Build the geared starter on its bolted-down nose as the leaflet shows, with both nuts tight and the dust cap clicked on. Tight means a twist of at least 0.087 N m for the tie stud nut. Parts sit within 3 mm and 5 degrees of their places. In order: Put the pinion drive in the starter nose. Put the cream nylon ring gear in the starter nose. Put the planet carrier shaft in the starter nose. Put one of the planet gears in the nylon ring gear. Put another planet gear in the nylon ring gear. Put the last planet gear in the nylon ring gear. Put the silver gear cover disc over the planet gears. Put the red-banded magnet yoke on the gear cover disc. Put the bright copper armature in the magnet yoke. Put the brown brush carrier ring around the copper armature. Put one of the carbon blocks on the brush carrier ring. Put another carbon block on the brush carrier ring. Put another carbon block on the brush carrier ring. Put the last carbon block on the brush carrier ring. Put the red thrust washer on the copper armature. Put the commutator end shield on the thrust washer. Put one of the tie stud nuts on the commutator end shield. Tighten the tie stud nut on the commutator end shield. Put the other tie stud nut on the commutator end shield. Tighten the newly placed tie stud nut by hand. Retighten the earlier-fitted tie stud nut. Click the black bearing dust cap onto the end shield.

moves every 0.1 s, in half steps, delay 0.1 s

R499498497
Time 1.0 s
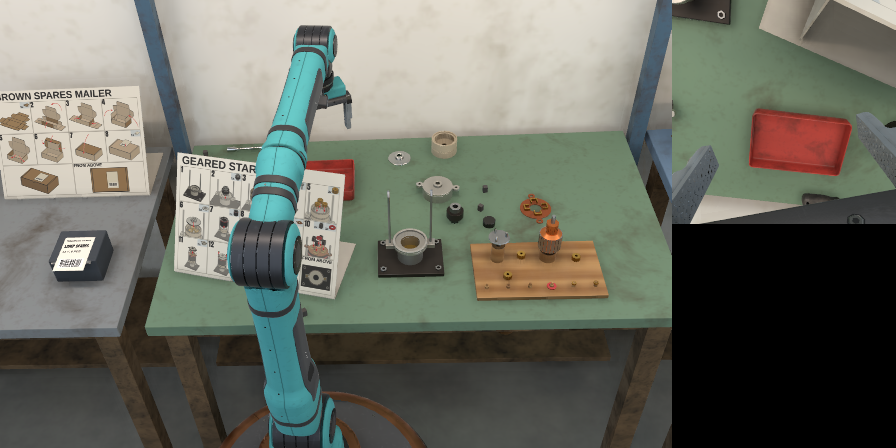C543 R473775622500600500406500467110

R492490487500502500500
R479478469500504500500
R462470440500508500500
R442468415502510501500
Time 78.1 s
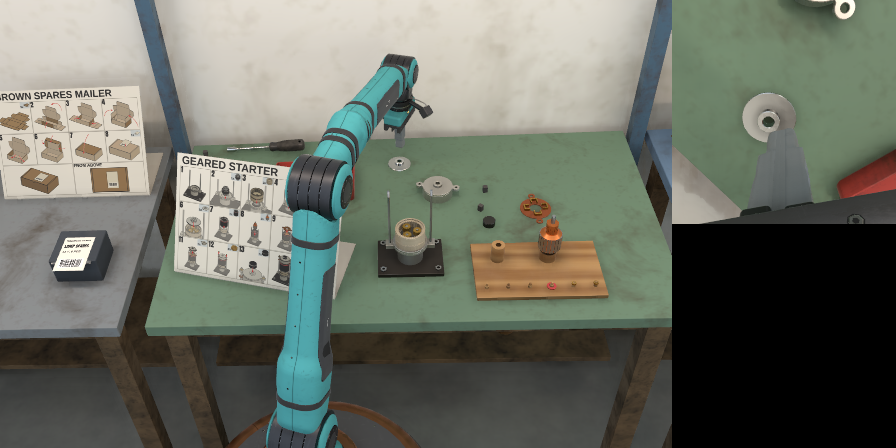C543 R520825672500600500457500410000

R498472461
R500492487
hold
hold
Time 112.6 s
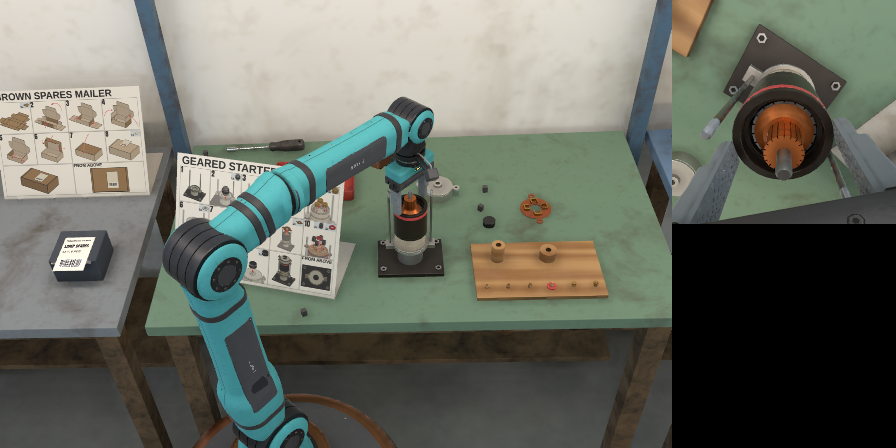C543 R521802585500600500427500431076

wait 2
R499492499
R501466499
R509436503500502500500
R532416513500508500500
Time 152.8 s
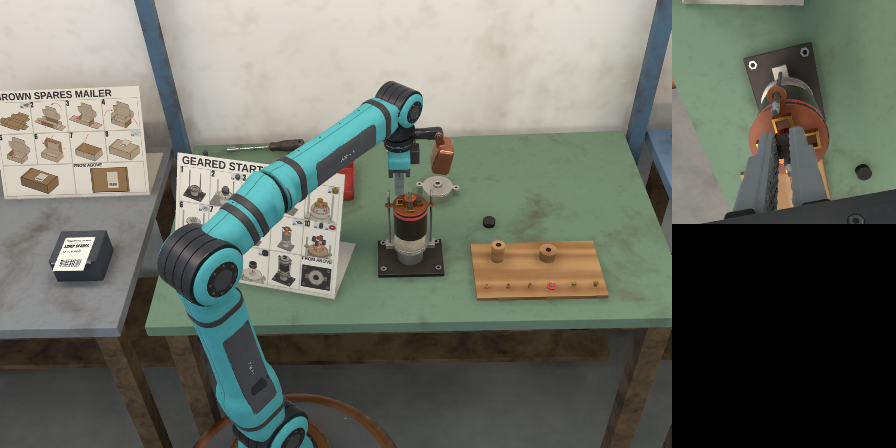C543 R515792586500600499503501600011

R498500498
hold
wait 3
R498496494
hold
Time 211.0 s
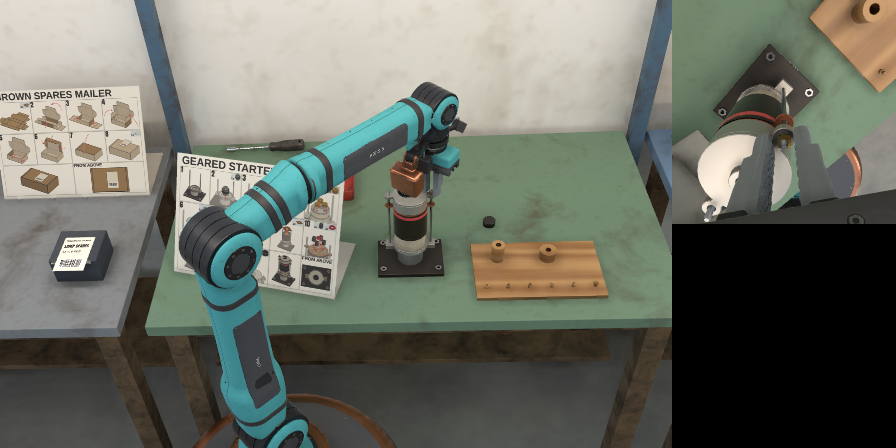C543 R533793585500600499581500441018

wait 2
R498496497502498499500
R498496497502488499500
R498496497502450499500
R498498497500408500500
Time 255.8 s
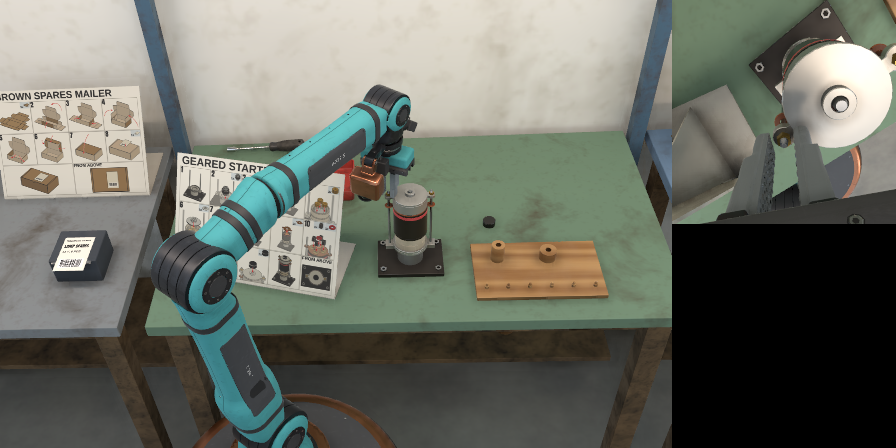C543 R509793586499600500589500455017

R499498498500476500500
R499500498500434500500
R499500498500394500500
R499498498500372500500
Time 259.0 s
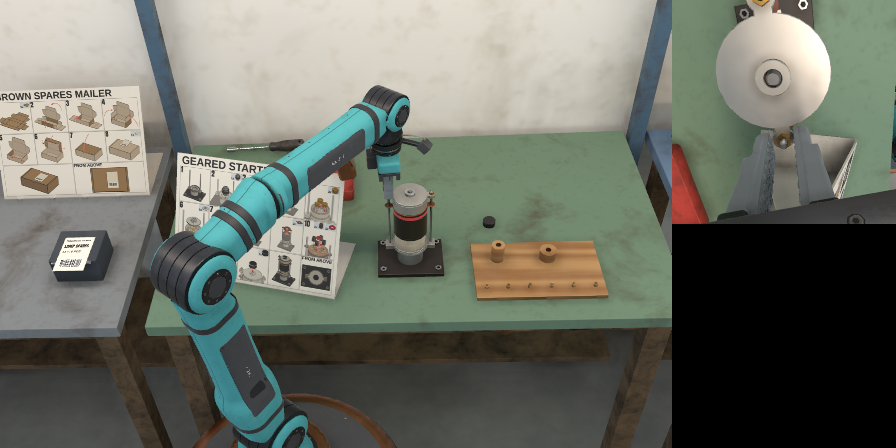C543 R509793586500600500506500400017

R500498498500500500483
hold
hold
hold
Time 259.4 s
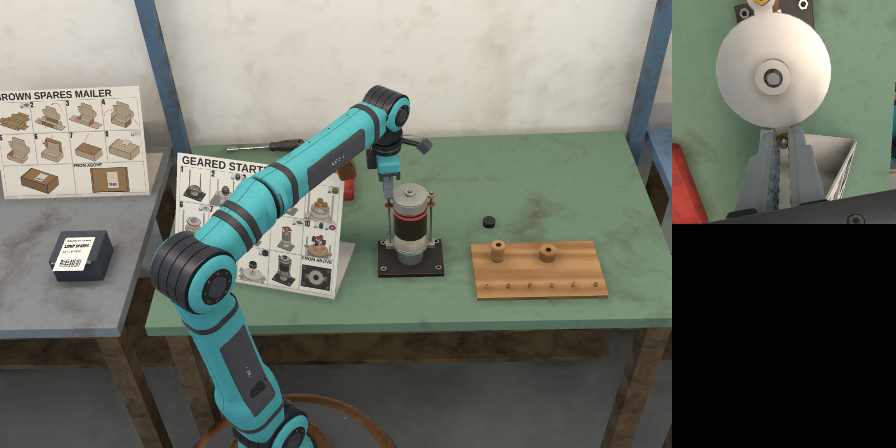C543 R509793586500600500506500400009

R500498498500508500500
R500498498500546500500
R500498498500588500500
R500498498500620500500
R499498496500634500500
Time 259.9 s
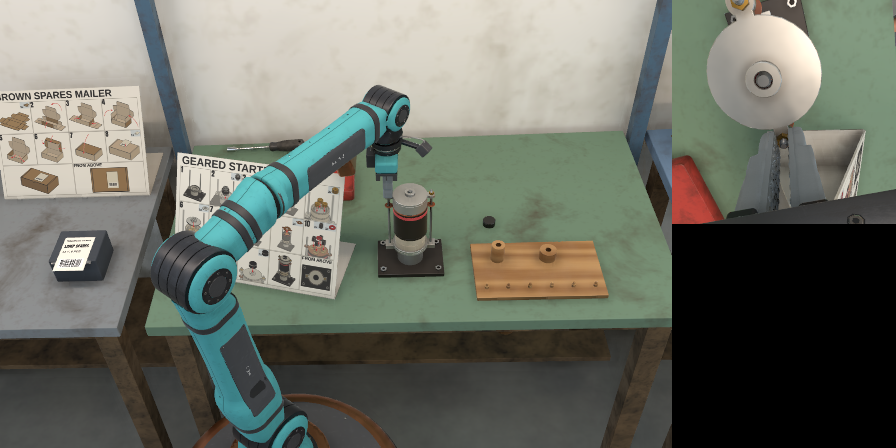C543 R509793586500600500485500401009

R499498496502638499500
R500496496502640499500
R499496496501640499500
R498496496500640500500
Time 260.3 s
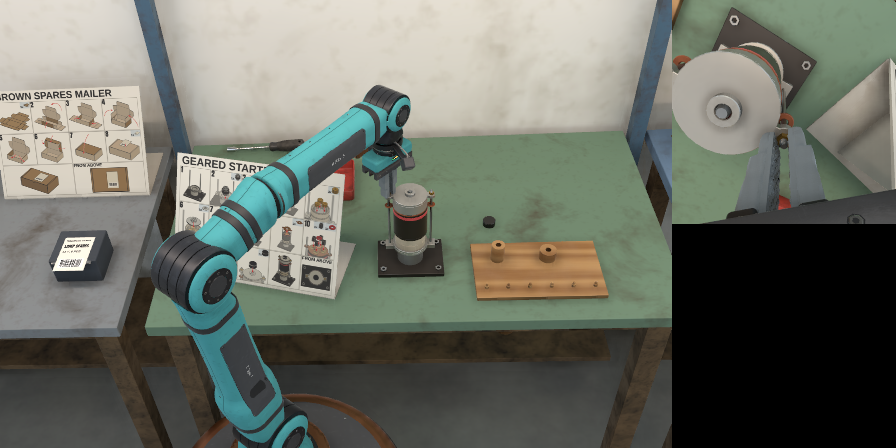C543 R509793586500600500420500440009

R500496496500640500500
R499496496500640500500
R498496496500640500500
R497496496500640500500
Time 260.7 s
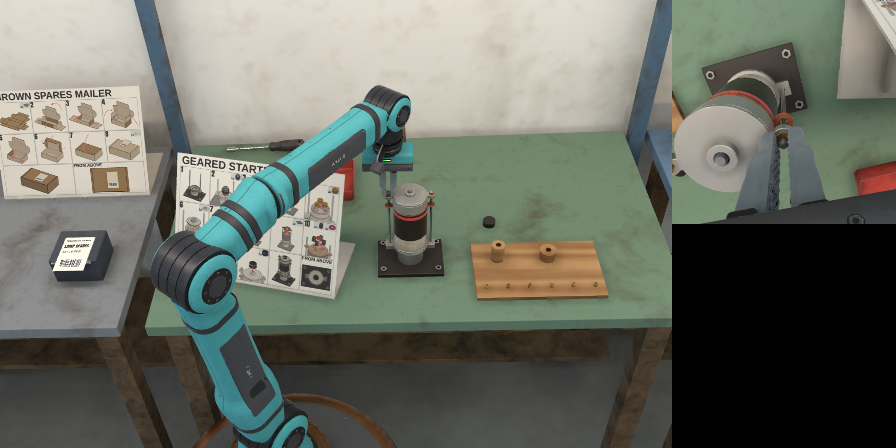C543 R509793586500600500404499526009

R499496496499640498500
R498496497499640498500
R499496496500640500500
R498496496500640500500
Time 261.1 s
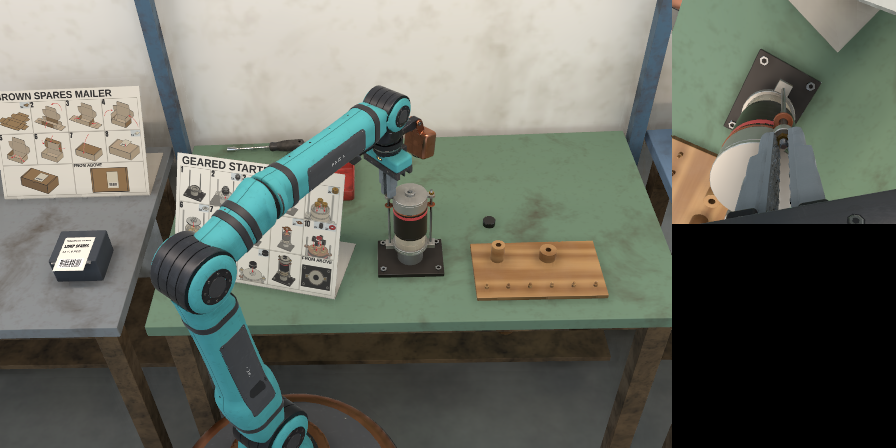C543 R509793586500600500452500588009

R497496497500640500500
R496496497500640502500
R498496496500640502500
R497496497500638502500
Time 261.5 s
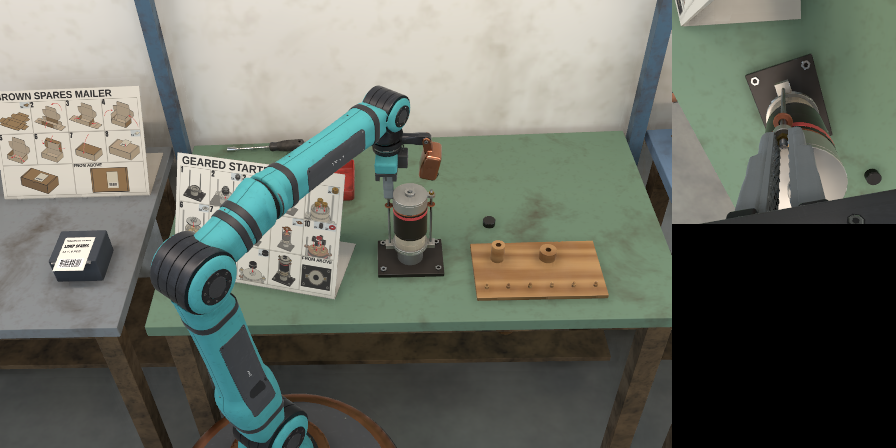C543 R509794586500600500531500595009

R497496497498638501500
R498496497498640501500
R497496497500640500500
R497496498500640500500
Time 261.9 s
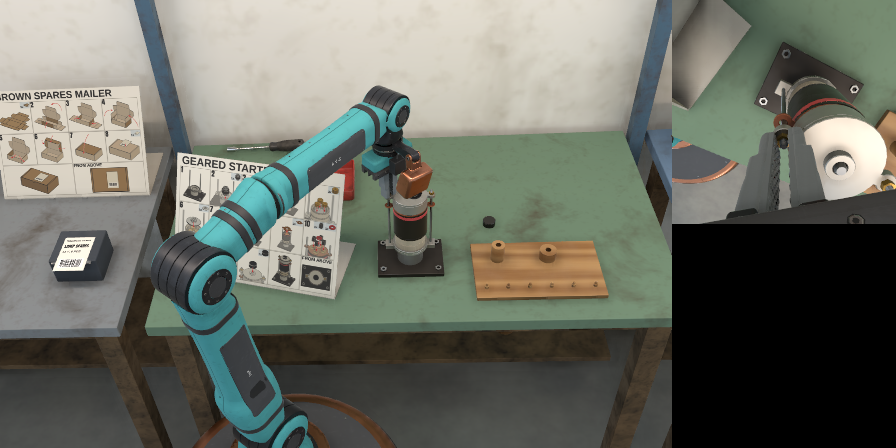C543 R509794586500600500585500553009

R498496499500640500500
R498496498500632500500
R498496498502596502500
hold
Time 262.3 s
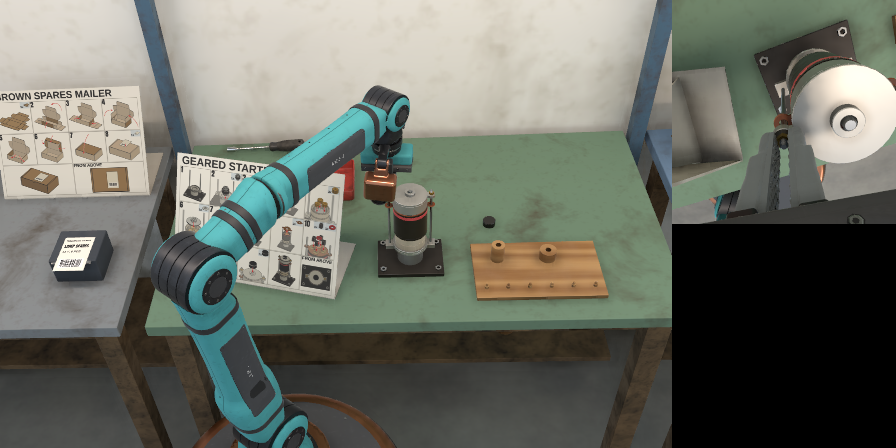C543 R509794586500600499595499468009

hold
R499496498500506500500
hold
hold
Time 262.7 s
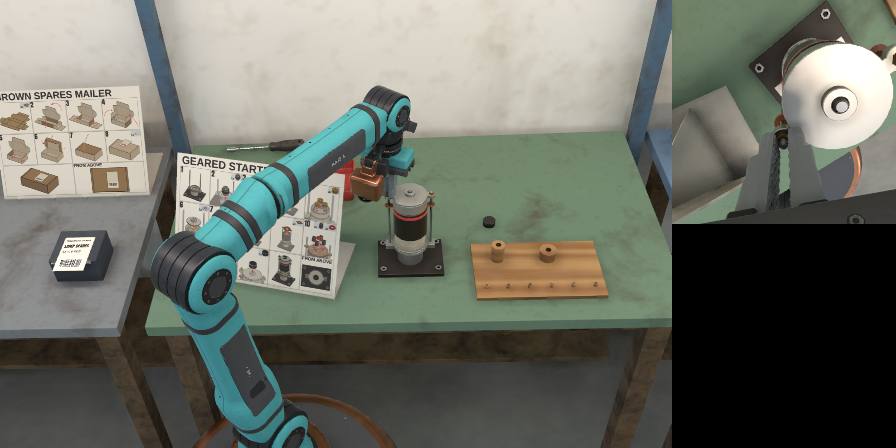C543 R509794586500600500589500455009

hold
R499496498500500500510
R499496498500500500508
hold
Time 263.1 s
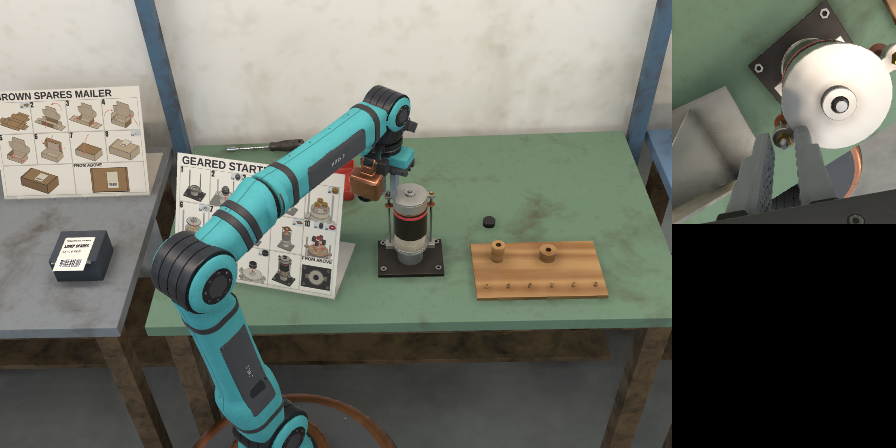C543 R509793586500600499589500454019

hold
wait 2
R499500498502476499500
R499500498502432499500
R498498496500394500500
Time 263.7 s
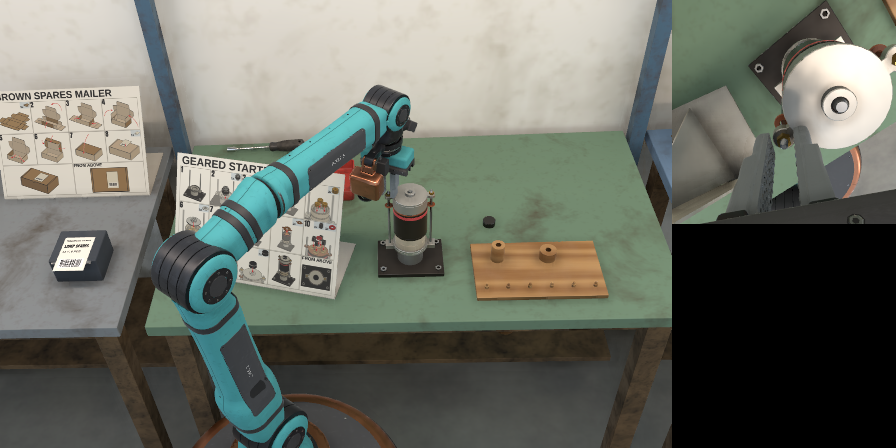C543 R509793586500600500590500457017

R499498496500370500500
R500498498500364500500
R500498498500360500500
R498498498500360500500
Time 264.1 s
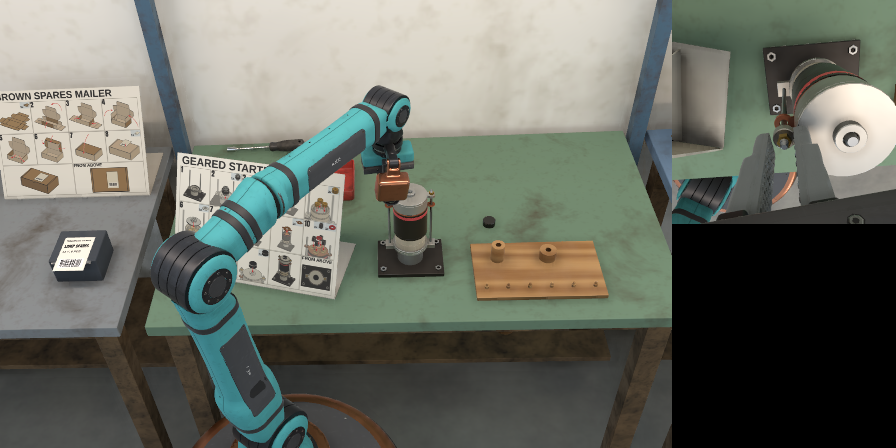C543 R509794586500600500595500531017

R499496497500360500500
R498496496500360500500
R499498499501360499500
R499498498502360499500
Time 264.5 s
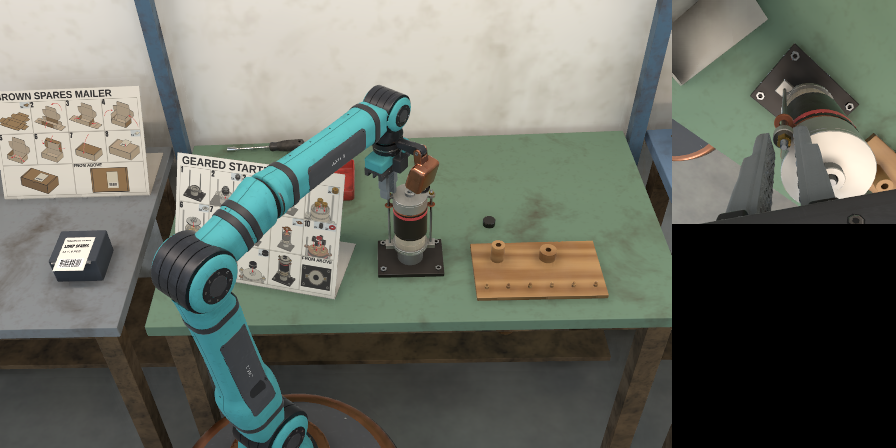C543 R509793586500600499552501585017

R499498498502360499500
R499498496500360500500
R498498496500360500500
R499498498500360500500
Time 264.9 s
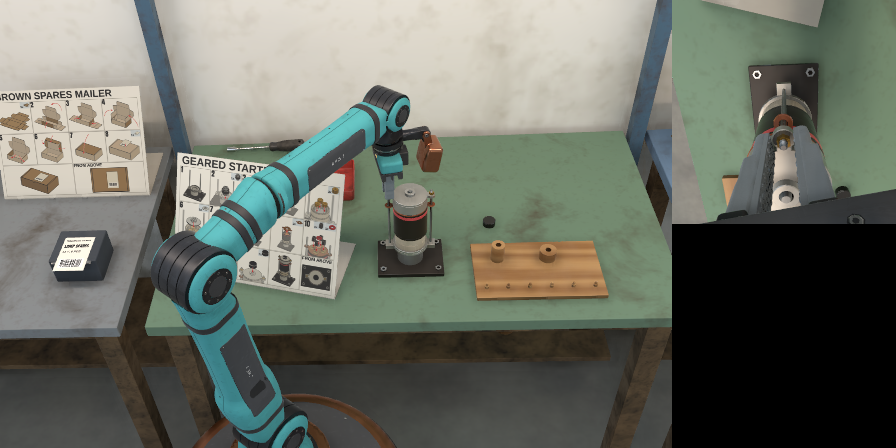C543 R509794586500600500474500597017

R499498497502360501500
R500498497502360501500
R500498497500362500500
R499496498500362500500
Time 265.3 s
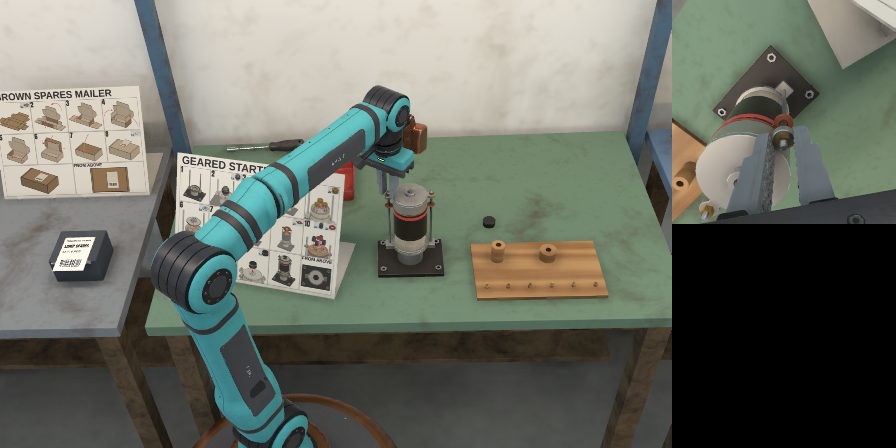C543 R509794586500600500412500548017

R499496498500360500500
R500498498500360500500
R498498496500360500500
R499498498500360500500
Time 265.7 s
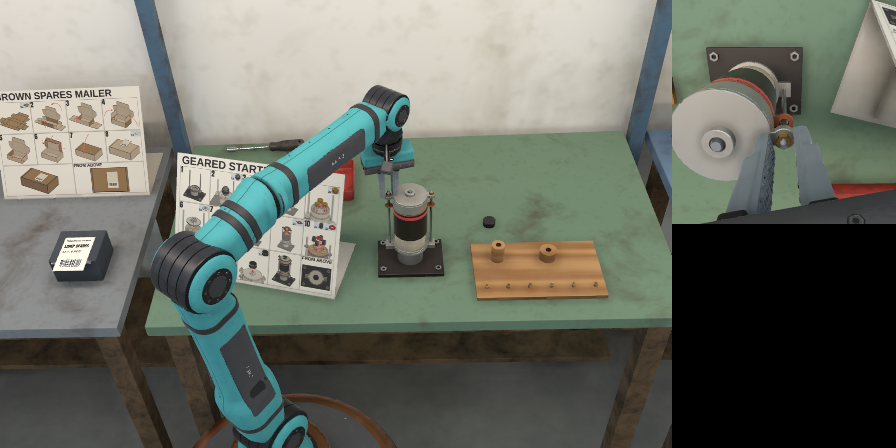C543 R509793586500600500404500471017

R499498497500360500500
R500498497499360502500
R500498497498360501500
R499498498501384502500
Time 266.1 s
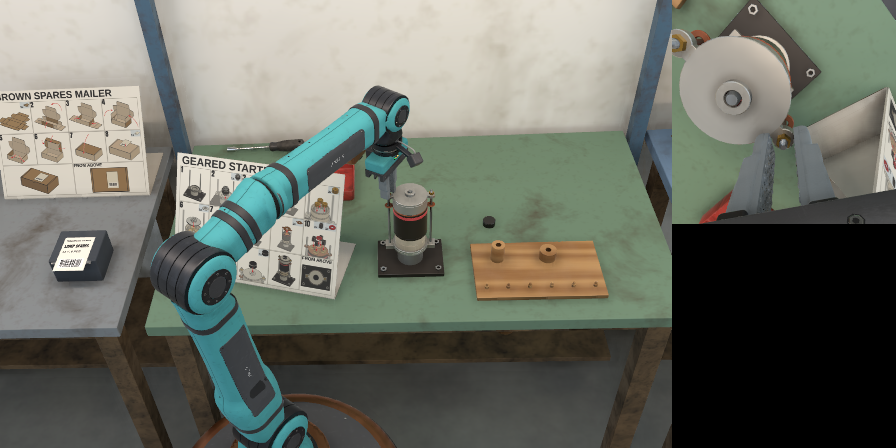C543 R509794586500600500455500411017

R499498498501428502500
R498498498500466500500
hold
hold
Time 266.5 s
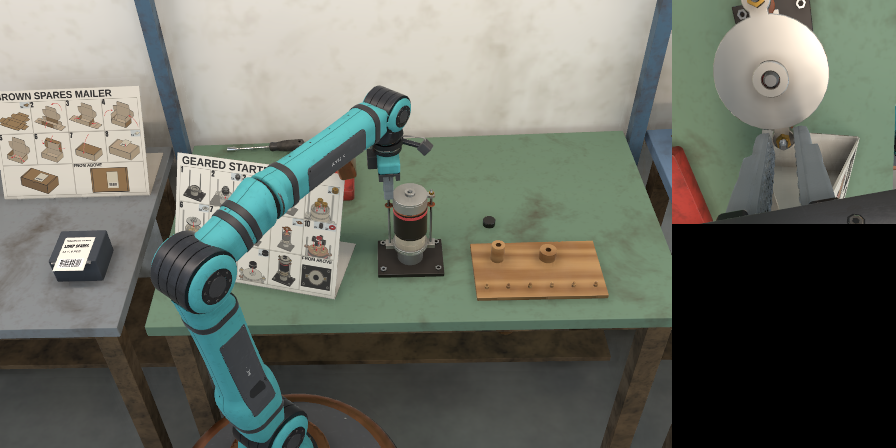C543 R509794586500600500504500400017

hold
R500496496500502500483
hold
hold
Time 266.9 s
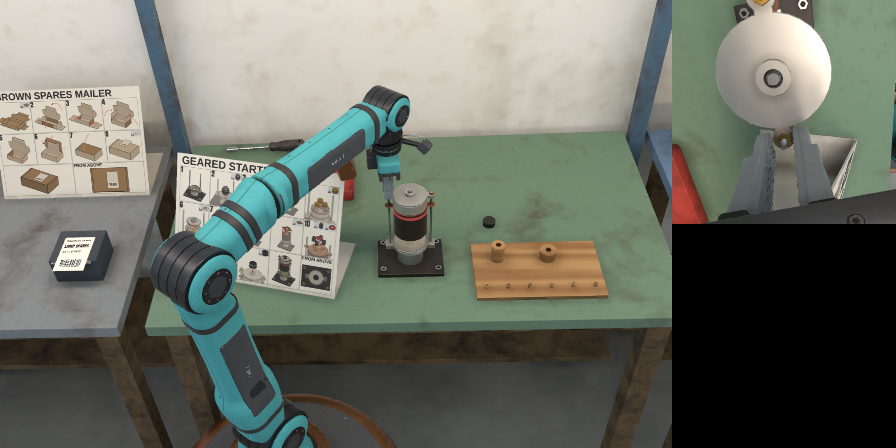C543 R509794586500600500506500400010

hold
R500498498500506500500
R500498498500542500500
R500498498500584500500
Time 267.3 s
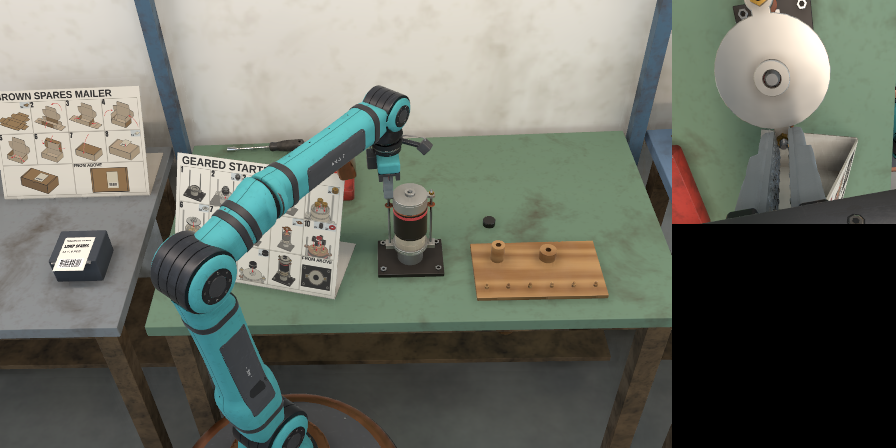C543 R509794586500600500503500400009

R500498498500616500500
R500498498500628500500
R499498496502632499500
R500496496502634499500
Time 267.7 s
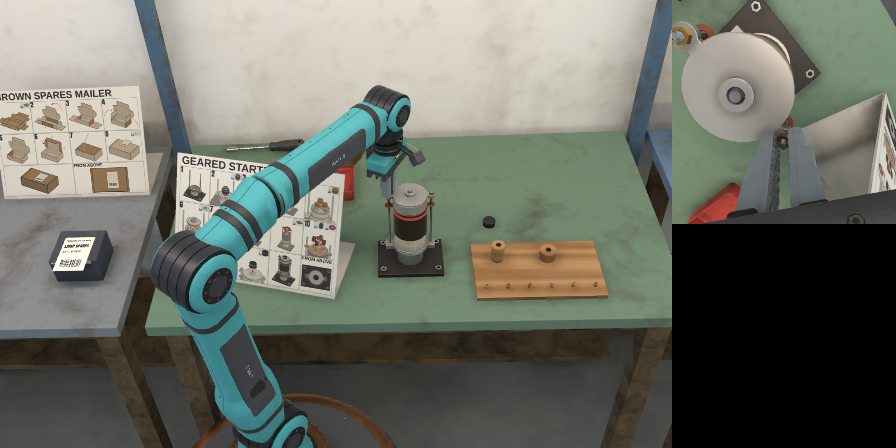C543 R509794586499600500436499423009

R499496496502634499500
R500496497500634500500
R499496497500634500500
R499496496498634499500
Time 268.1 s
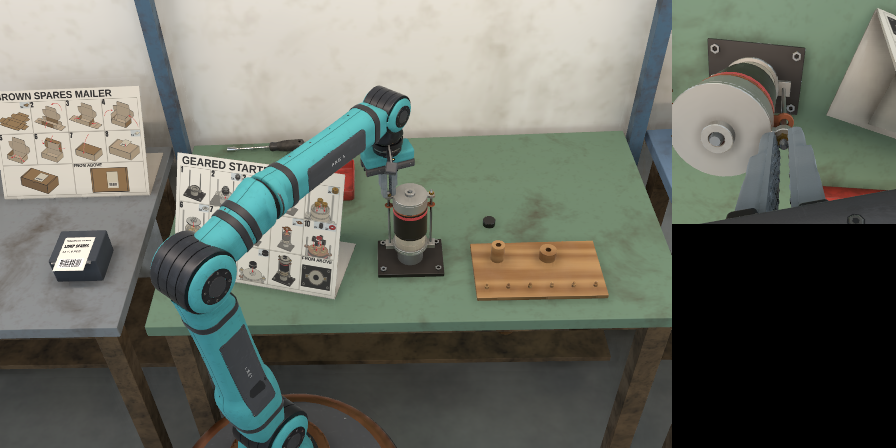C543 R509794586500600500402500481009

R498496496500634500500
R498496496500634500500
R499496496500634500500
R498496496500634500500
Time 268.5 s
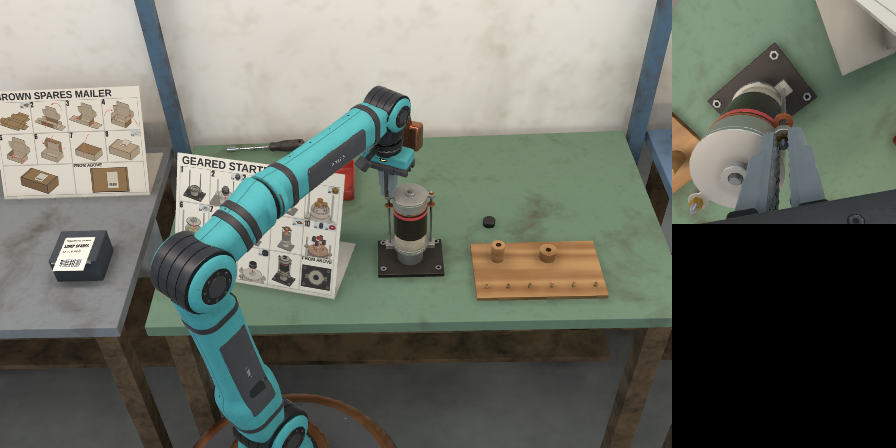C543 R509794586500600501416499555009

R498496497499634498500
R498496496498630499500
R497496496500616500500
R497496497500600500500
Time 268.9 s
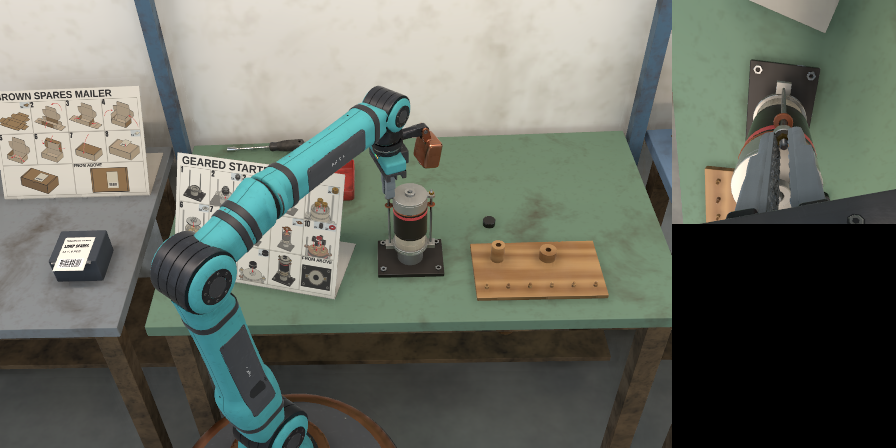C543 R509794586500600500477500597009

R498496498500588500500
R498496496500582500500
R498496496500580502500
R497496497500580502500
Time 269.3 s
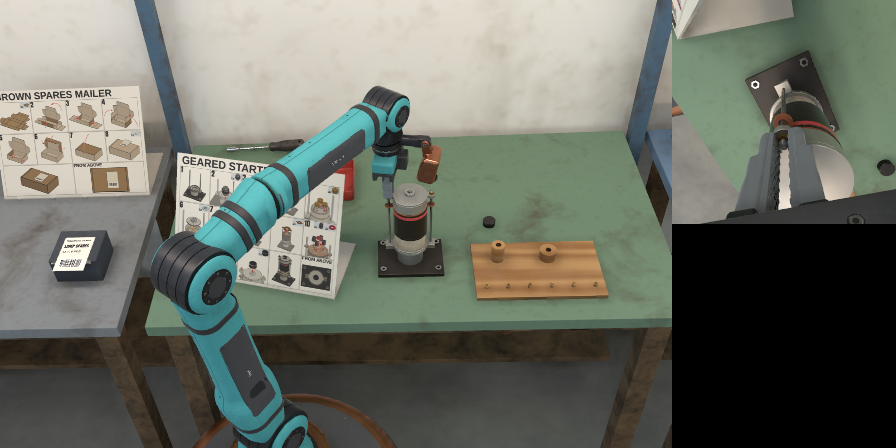C543 R509794586501600500528500596009

R497496497500580500500
R496496497500580500500
R498496497500580500500
R497496497500580500500
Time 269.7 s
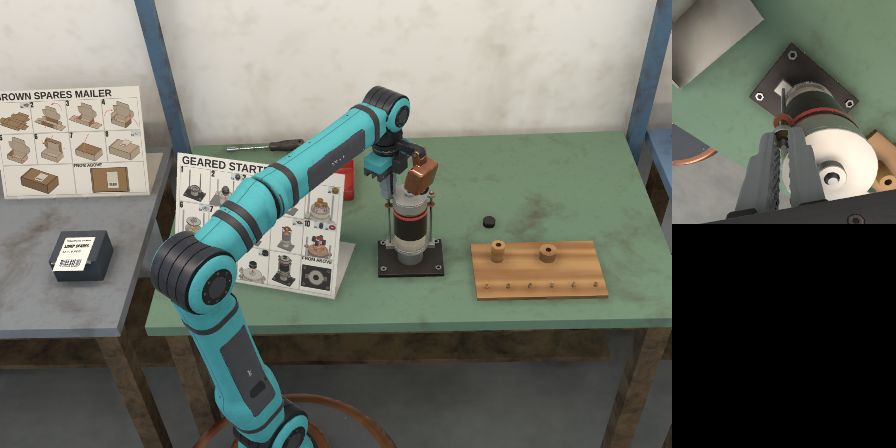C543 R509794586501600500568500573009

R497496497500580500500
R497496498500578500500
R498496499502564501500
R499496497501548503500
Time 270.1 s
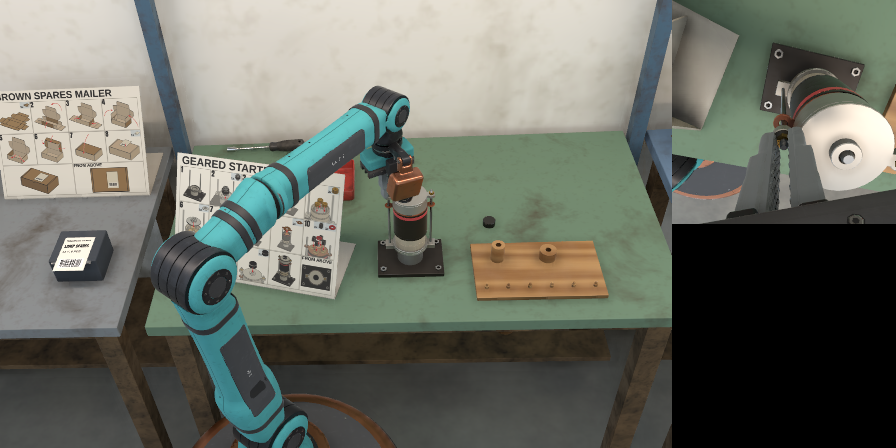C543 R509794586501600500595499532009

R499498497500492500500
hold
hold
hold
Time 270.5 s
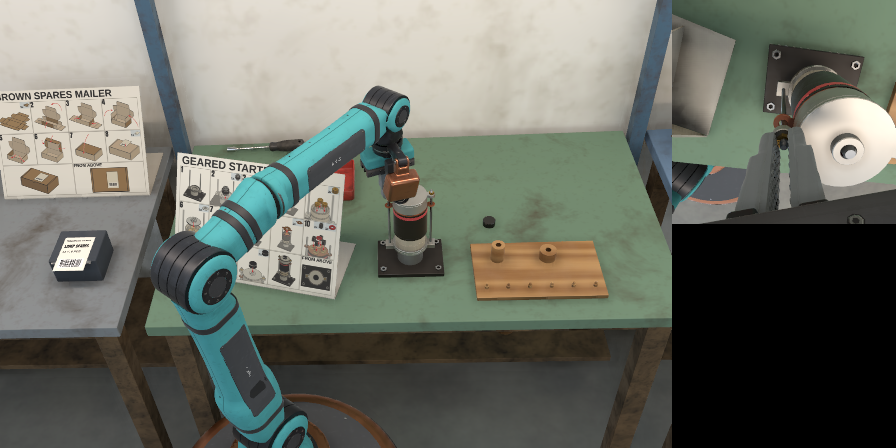C543 R509794586500600500594500534009

hold
R499498497500522500500
R499498497500544500500
R499498497500562500500
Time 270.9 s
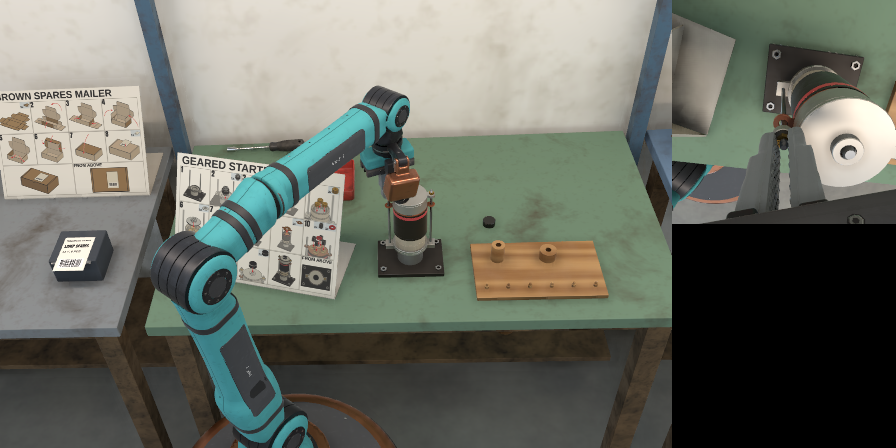C543 R509794586501600500597500526009

R499498498500564500500
R498498498500548500500
hold
hold
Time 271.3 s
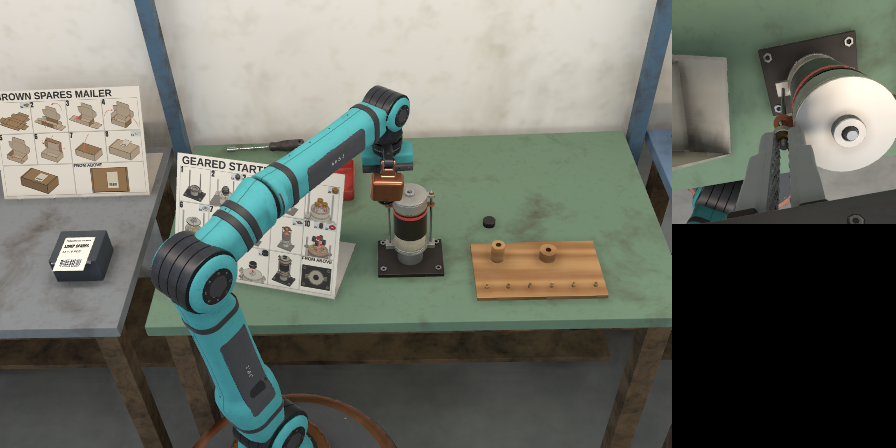C543 R509794586500600499600500499009

hold
hold
hold
R500498498502502500510
R500498498500502500508
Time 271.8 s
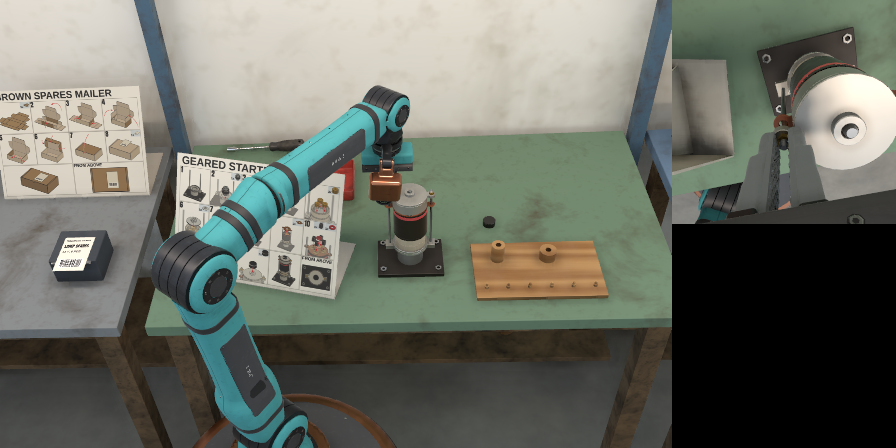C543 R509794586500600499600500496009

hold
R498498498500500500500
hold
hold
R500482496
